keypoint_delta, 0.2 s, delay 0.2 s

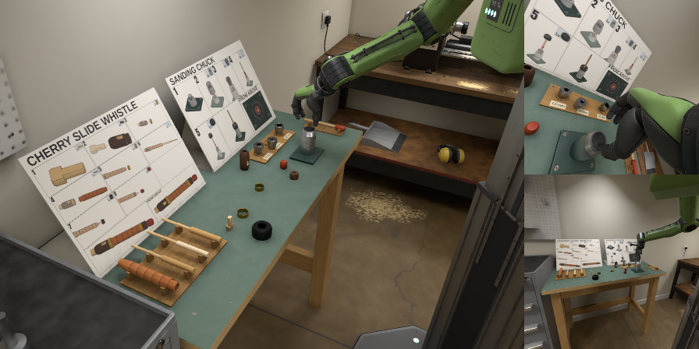R 150 616 1253, 9 98 16, -61 -7 79, 46, tips 10 14 124, 25 75 125, 6 75 126, -10 42 58. Base. Camera 741, 1 55 84, 100 -2 0

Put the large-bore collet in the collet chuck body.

R447511583468504488531497505t504505500i500499500m500500500r500498507 B500500500
